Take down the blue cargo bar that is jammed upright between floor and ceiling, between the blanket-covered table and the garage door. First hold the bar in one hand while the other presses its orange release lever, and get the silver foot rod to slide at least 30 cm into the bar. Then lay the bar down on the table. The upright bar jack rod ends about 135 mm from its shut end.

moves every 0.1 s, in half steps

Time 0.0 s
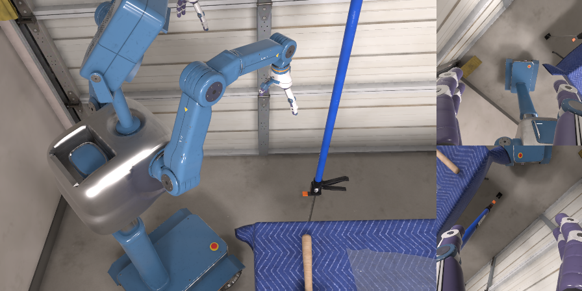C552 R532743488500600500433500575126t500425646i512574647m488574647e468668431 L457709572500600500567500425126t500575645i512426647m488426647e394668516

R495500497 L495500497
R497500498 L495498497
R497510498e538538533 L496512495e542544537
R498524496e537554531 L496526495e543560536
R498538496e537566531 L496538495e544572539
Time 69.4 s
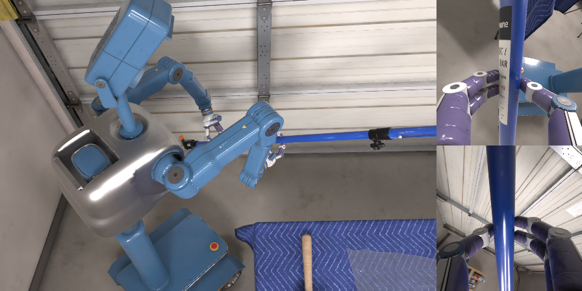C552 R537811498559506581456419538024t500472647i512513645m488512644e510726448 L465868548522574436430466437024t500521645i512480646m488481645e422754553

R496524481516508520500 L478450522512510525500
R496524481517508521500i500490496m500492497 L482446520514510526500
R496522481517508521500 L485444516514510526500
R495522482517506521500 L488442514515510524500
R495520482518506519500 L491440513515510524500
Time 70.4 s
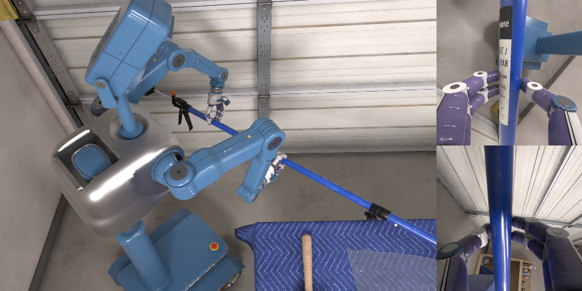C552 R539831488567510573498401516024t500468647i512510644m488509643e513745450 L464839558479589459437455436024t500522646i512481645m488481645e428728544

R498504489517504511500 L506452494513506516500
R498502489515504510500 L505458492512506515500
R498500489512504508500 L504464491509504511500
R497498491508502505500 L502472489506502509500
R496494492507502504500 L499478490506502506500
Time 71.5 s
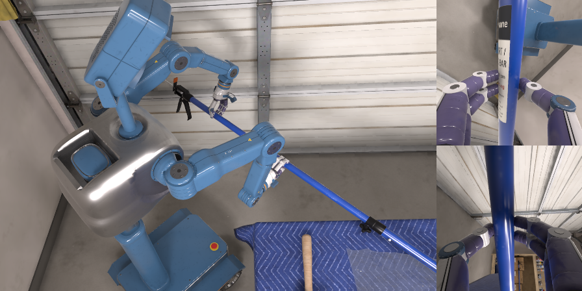C552 R541835485569509571509400504024t500472647i512513644m488512644e513751449 L467830558466589469440454434024t500520645i512480646m488480646e433724535

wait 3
Lm500516494
hold
L494496494t500483493i500514495m500513495
Lt500493498i500505499m500505499
Lt500501500i500499500m500499500
L494490494t500503500i500497500m500497500
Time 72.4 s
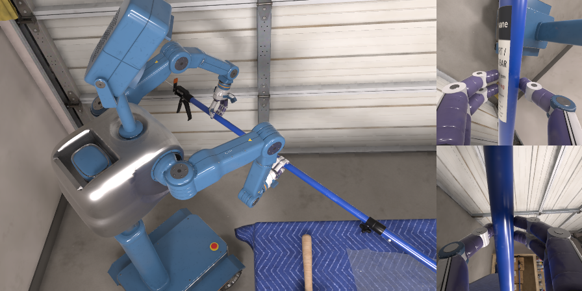C552 R541836485569510571509401504024t500471647i512512644m488511644e513751449 L467830558466589469440454434026t500521646i512478647m488478647e433724535

Rt500532488i500491497m500492497 Lt500505500i500496500m500496500
Ri500493497 Lt500510500i500491500m500491500
R494484498m500496498 Li500493500m500493500
Lm500495500
Li500498500
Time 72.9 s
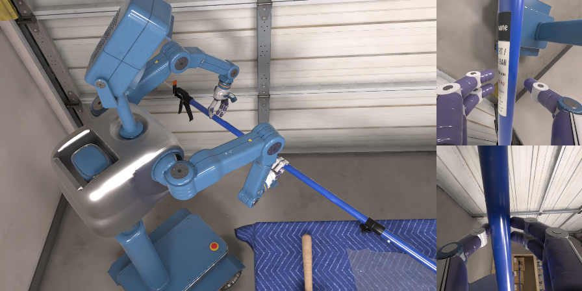C552 R541836485569510572509401505024t500467648i512508643m488508642e513751449 L467830558466589469440454434044t500531646i512470647m488470647e433724535

hold
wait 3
L492492495
L492486497t500503500i500497500m500497500
L493472507
R493486496 L491458518t500502500
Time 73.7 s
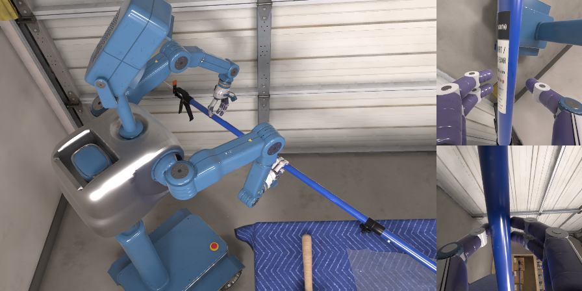C552 R541836485569510572509401504024t500467648i512508643m488508642e513751449 L468828559466589469440454434048t500533646i512468647m488468647e432723536

R500486493503500499500 L482438531501500498500
R508486488 L475420541503502495500
R522486481502500501500 L468412546506502494500
R536482474 L463414542507500493500
R550482464502500501500 L464428533506500494500
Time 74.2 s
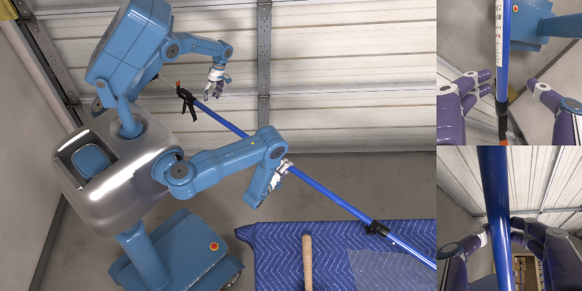C552 R546836482569510572510401504024t500467648i512508642m488508642e516750443 L463809571470591473438459433050t500534646i512467647m488467647e424711539

R560484456 L472446525505500496500
R567488449499500502500 L480470513504500498500
R569488442 L487486501
R565486438499500502500
R564486432498500503500
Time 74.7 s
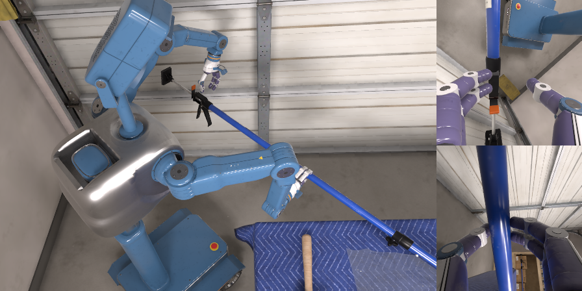C552 R566837470569511572512401504024t500467648i512508642m488508642e523748421 L460802575471592475438462432050t500534646i512467647m488467647e420706539

R559486429
R557486425
R551486423499500502500
R548488419
R541488417498502503500 L491496496
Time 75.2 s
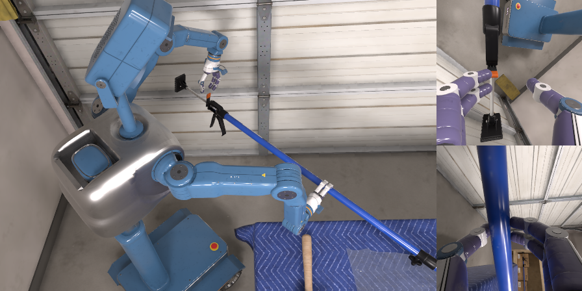C552 R582837451568514572514401506024t500467648i512508642m488508642e523749402 L461802575471592475438462432050t500534646i512467647m488467647e420706539

R537486414
R535486410499502502500
R531486406499500502500
R525488404499500502500
R522488402499500502500
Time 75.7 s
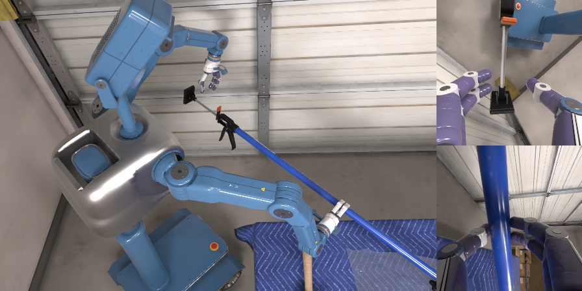C552 R594839428568516572516402507024t500467648i512508642m488508642e521753389 L461802575471592475438462432050t500534646i512467647m488467647e420706539

R517488401499502502500
R512486405499502502500
R508486412499502502500
R503488418
R502490432497502501500
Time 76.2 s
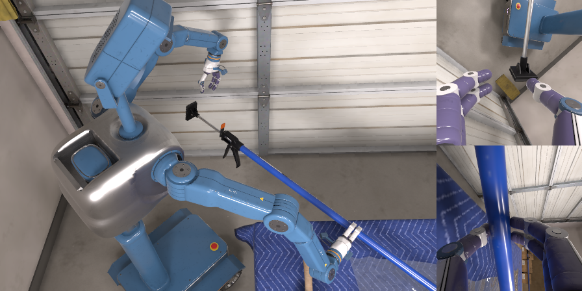C552 R599840405567519571519402508024t500467648i512508642m488508642e518760382 L460802575471592475438462432050t500534646i512467647m488467647e420706539

R500498438496502502500
R495504461492500504500
R492514476488500507500
R492514487486500507500
R493508496483500511500
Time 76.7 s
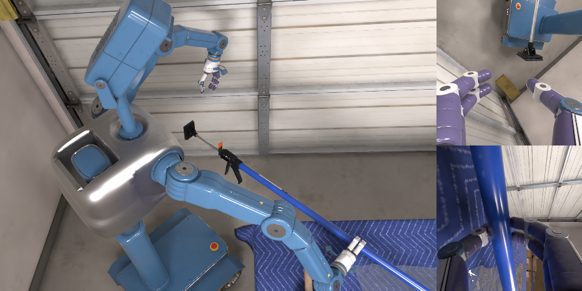C552 R600846395566527570523404516023t500469648i512508642m488509642e516767381 L460802575471592475438462432050t500534646i512467647m488467647e420706539

R493502500481500514500
R491496499477500516500
R489492498476498518500
R489488498476498522500
R491488499475500524500
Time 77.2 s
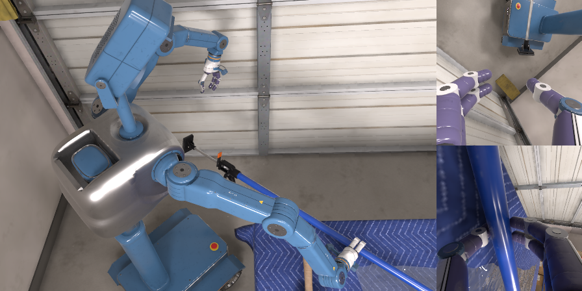C552 R600851395559550563537414534023t500469648i512508642m488510643e517758378 L461802575471592475438462432050t500534646i512467647m488467647e420706539

R491488499475500524500
R491490499475500524500
R493490500475500524500i500495498
R493492500473500523500t500533487i500494498m500492497
R491494499473500523500t500532487i500492497m500490496
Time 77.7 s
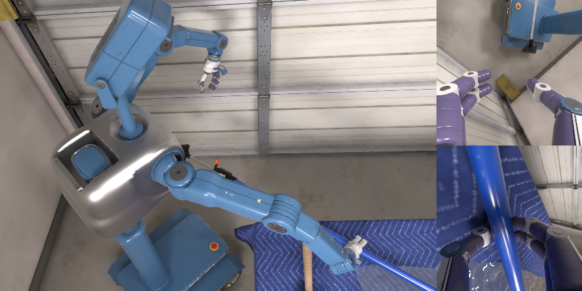C552 R600854395546574549552433553023t500473647i512511644m488514645e518750378 L460802575471592475438462432050t500534646i512467647m488467647e420706539

R489496498476500522500
R491496496478502519500m500486494
R489494495484502513500
R490490493490502508500
R488488492494502506500
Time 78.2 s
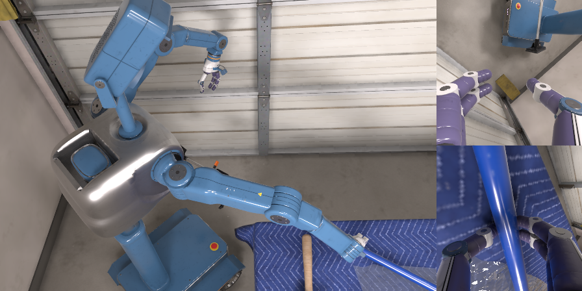C552 R600856395535587535560451563023t500478646i512517646m488520647e520748383 L460802575471592475438462432050t500534646i512467647m488467647e420706539

hold
hold
hold
hold
L491496496
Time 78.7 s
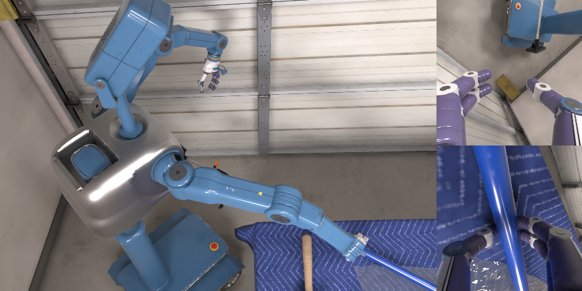C552 R600856395534588534561452563023t500479646i512517646m488520647e520748384 L460802575471592475438462432050t500534646i512467647m488467647e420706539

L489494495
hold
hold
hold
R490496493t500523490i500486494m500483493
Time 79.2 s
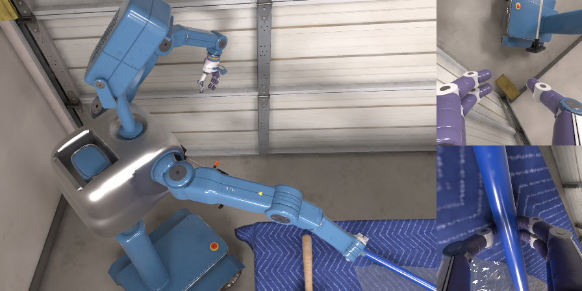C552 R600857395534588534561452563023t500479646i512517646m488520647e520748384 L460802575471592475438462432050t500534646i512467647m488467647e420706539

R490494493t500513495i500494497m500491497
R489490495t500497499i500507499m500504499
R490486493503502499500t500494500i500507500m500504499
R487472491506500494500t500488500i500513500m500510499
R483460489509500489500t500488501i500510501m500509500
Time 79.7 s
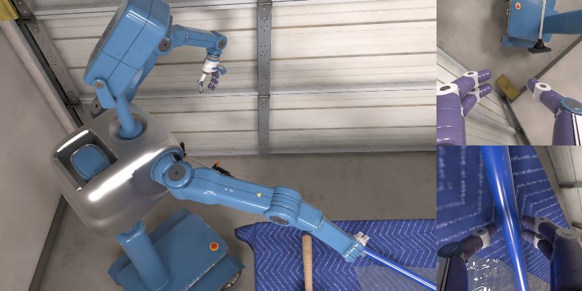C552 R600854395536586536559449562039t500471645i512527646m488528646e519747382 L459802575471592475438462432050t500534646i512467647m488467647e420706539

R483444489515500484500t500494500i500506500m500506500
R486432493522500478500t500499500m500501500
R491426503525500476500
R496424514527500477500
R498424521527498477500
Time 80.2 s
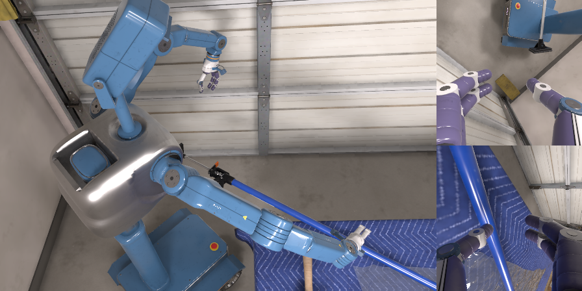C552 R601839398551568553548427549046t500468645i512531646m488531646e509744362 L459801575471592475438462432050t500534646i512467647m488467647e420706539

R499422523525498476500
R497424522525498476500
R497424522525498476500
R497436519522498478500
R488450497527514492500
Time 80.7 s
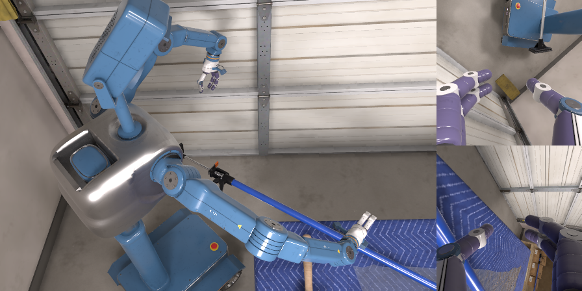C552 R605825405561545565531410532046t500468645i512531646m488531646e505746357 L459801575471593475437462432050t500534646i512467647m488467647e420706539

R486460507508500491500
R481466492507502497500
R481478504496494495500
R478478486506504502500
R479482503494494498500
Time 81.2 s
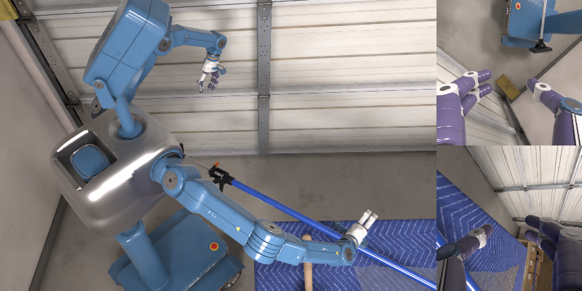C552 R606823405564540566531409525046t500468645i512531646m488531646e504748355 L459802575471592475437462432050t500534646i512467647m488467647e420706539

R480476487503504502500
R480482501497496498500
R480476487506506502500
R479482503495496497500
R480476487503504502500
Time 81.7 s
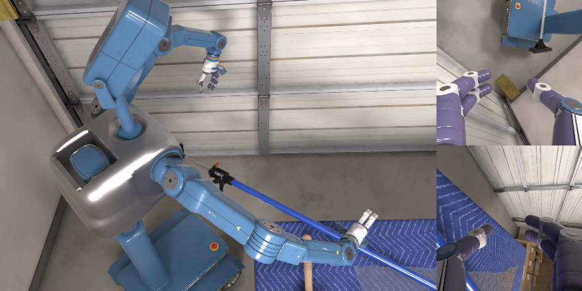C552 R606823406562541566529409529046t500468645i512531646m488531646e504747356 L459801575471593475437462432050t500534646i512467647m488467647e420706539

R479482498496496499500
R479478484505504503500
R480484501495496497500
R481476490503504499500
R479482503495496497500
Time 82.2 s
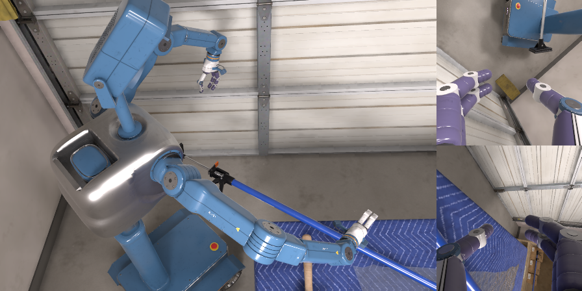C552 R606823405564540566531409526046t500468645i512531646m488531646e503748355 L459802575471592475437462432050t500534646i512467647m488467647e420706539

R479476484505504503500
R478482500496496499500
R480478487504504501500
R480482501495496497500
R480476487503504502500
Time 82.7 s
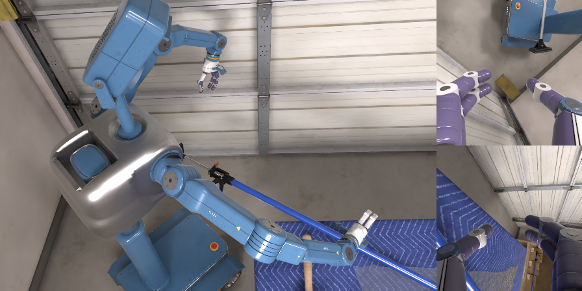C552 R606823406562541566529409530046t500468645i512531646m488531646e504747356 L459801575471593475437462432050t500534646i512467647m488467647e420706539

R480482501497496498500
R480476487504504501500
R480482501495496497500
R481476485505504503500
R478482500496496499500
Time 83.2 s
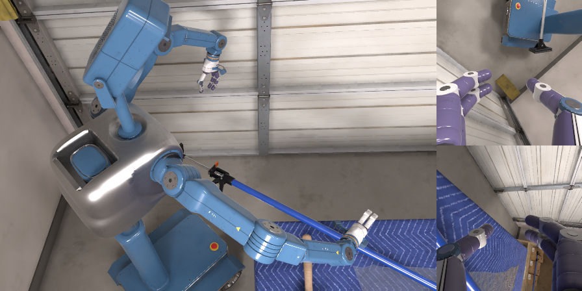C552 R606823405563540566531409526046t500468645i512531646m488531646e504748355 L459802575471592475437462432050t500534646i512467647m488467647e420706539

R480476487504504501500
R479482498495496497500
R481478485503506502500
R480482501496496499500
R478478486506504502500
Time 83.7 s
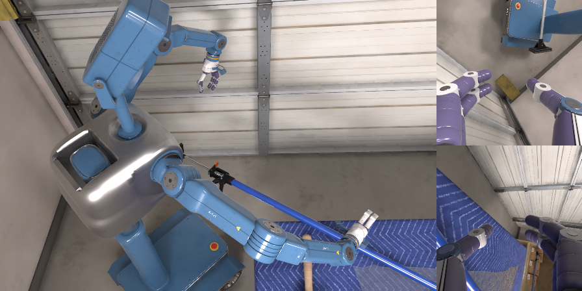C552 R606823406562541567529409530046t500468645i512531646m488531646e504747356 L459801575471593475437462432050t500534646i512467647m488467647e420706539

R478482500495496497500
R480476487503504502500
R480480501496496499500
R480478487506504502500
R478482500497496498500
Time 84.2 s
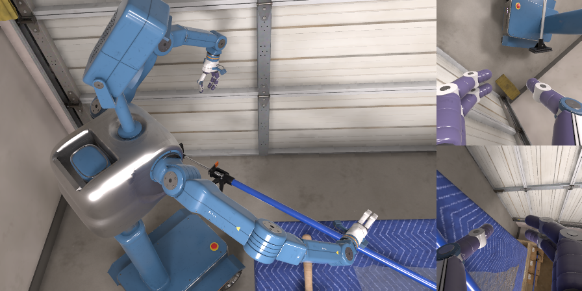C552 R606823405563540566531409526046t500468645i512531646m488531646e504747356 L459802575471592475437462432050t500534646i512467647m488467647e420706539

R480478487504504501500
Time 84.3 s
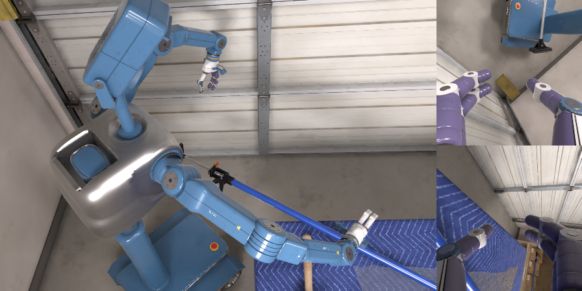C552 R606823406562541567529409529046t500468645i512531646m488531646e504747356 L459801575471593475437462432050t500534646i512467647m488467647e420706539

R481482500495496497500
R480478487503504502500
R480482501496496499500
R481476485505506503500
R479482498495496497500
R478478486504504501500
R480482501497496498500
R480476487503504502500
R480482501494496498500
R480476487506506502500
R478484500497496498500
R480476487504504501500
R480482501494494498500
R480476487503504502500
R478484500497496498500
R480476487504504501500
R480482501494496498500
R482476488503504502500
done
